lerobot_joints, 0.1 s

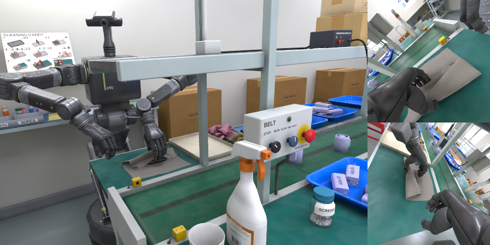R joints 92 54 -104 97 99 -39 -20, 515 -201 83, 0 1 -100, 57 82 0, 26, tips 15 26 125, 21 67 125, 4 67 125, -13 68 121, -28 69 109. L joints 91 16 -114 99 40 -67 100, 506 4 29, 2 0 -100, -100 3 -2, 56, tips 15 -17 125, 21 -87 126, 4 -88 125, -12 -84 121, -27 -86 109. Torso joints 247. Base. Camera 1483 -398 461, -83 48 -27, 51 86 -5
{"right_j1.pos": 92.3, "right_j2.pos": 54.4, "right_j3.pos": -103.9, "right_j4.pos": 96.5, "right_j5.pos": 99.3, "right_j6.pos": -38.7, "right_j7.pos": -20.1, "right_grip.pos": 27, "right_thumb_x.pos": 15.1, "right_thumb_y.pos": 25.9, "right_thumb_z.pos": 124.6, "right_index_x.pos": 21.3, "right_index_y.pos": 67.1, "right_index_z.pos": 125.4, "right_middle_x.pos": 4.0, "right_middle_y.pos": 67.2, "right_middle_z.pos": 125.0, "right_ring_x.pos": -12.7, "right_ring_y.pos": 67.9, "right_ring_z.pos": 121.5, "right_little_x.pos": -27.9, "right_little_y.pos": 69.5, "right_little_z.pos": 109.0, "left_j1.pos": 91.2, "left_j2.pos": 15.9, "left_j3.pos": -113.9, "left_j4.pos": 98.6, "left_j5.pos": 40.5, "left_j6.pos": -67.5, "left_j7.pos": 100.3, "left_grip.pos": 58, "left_thumb_x.pos": 15.2, "left_thumb_y.pos": -16.6, "left_thumb_z.pos": 124.5, "left_index_x.pos": 20.8, "left_index_y.pos": -87.3, "left_index_z.pos": 125.7, "left_middle_x.pos": 3.9, "left_middle_y.pos": -87.7, "left_middle_z.pos": 125.0, "left_ring_x.pos": -12.3, "left_ring_y.pos": -84.2, "left_ring_z.pos": 121.4, "left_little_x.pos": -27.3, "left_little_y.pos": -86.0, "left_little_z.pos": 109.1, "t1.pos": 247.5, "forward.pos": 0.0, "left.pos": 0.0, "turn_left.pos": 0.0}

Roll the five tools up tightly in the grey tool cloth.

{"right_j1.pos": 92.3, "right_j2.pos": 54.4, "right_j3.pos": -103.9, "right_j4.pos": 96.5, "right_j5.pos": 99.3, "right_j6.pos": -38.7, "right_j7.pos": -20.1, "right_grip.pos": 27, "right_thumb_x.pos": 15.0, "right_thumb_y.pos": 26.0, "right_thumb_z.pos": 124.6, "right_index_x.pos": 21.4, "right_index_y.pos": 67.1, "right_index_z.pos": 125.4, "right_middle_x.pos": 4.1, "right_middle_y.pos": 66.7, "right_middle_z.pos": 125.5, "right_ring_x.pos": -12.8, "right_ring_y.pos": 68.1, "right_ring_z.pos": 121.4, "right_little_x.pos": -27.6, "right_little_y.pos": 69.3, "right_little_z.pos": 109.0, "left_j1.pos": 91.4, "left_j2.pos": 16.1, "left_j3.pos": -113.7, "left_j4.pos": 98.8, "left_j5.pos": 40.7, "left_j6.pos": -67.5, "left_j7.pos": 100.1, "left_grip.pos": 51, "left_thumb_x.pos": 15.2, "left_thumb_y.pos": -20.6, "left_thumb_z.pos": 123.5, "left_index_x.pos": 20.9, "left_index_y.pos": -84.4, "left_index_z.pos": 125.7, "left_middle_x.pos": 4.0, "left_middle_y.pos": -84.5, "left_middle_z.pos": 124.9, "left_ring_x.pos": -12.3, "left_ring_y.pos": -81.2, "left_ring_z.pos": 121.4, "left_little_x.pos": -27.3, "left_little_y.pos": -83.0, "left_little_z.pos": 109.1, "t1.pos": 247.5, "forward.pos": 0.0, "left.pos": -0.1, "turn_left.pos": 0.0}
